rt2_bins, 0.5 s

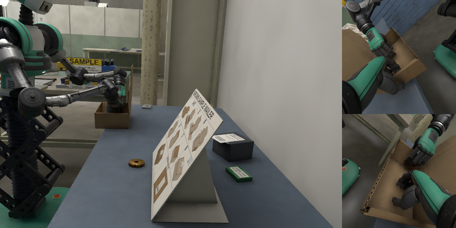R 450 -54 817, 1 0 -100, 8 100 0, 35, tips 15 22 124, 21 73 125, 4 72 125, -12 72 122, -27 74 109. L 447 106 837, 4 0 -100, 0 100 0, 31, tips 16 -26 124, 21 -72 125, 4 -72 125, -12 -69 122, -27 -71 109. Base. Camera 660 -1420 1232, 6 96 -26, 100 -5 6

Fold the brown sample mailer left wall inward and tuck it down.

0 128 128 128 128 128 128 151 129 128 128 128 127 128 128 128 128 128 128 128 128 128 128 130 130 127 122 103 130 198 128 128 129 128 130 128 128 130 128 128 128 128 128 128 128 128 128 128
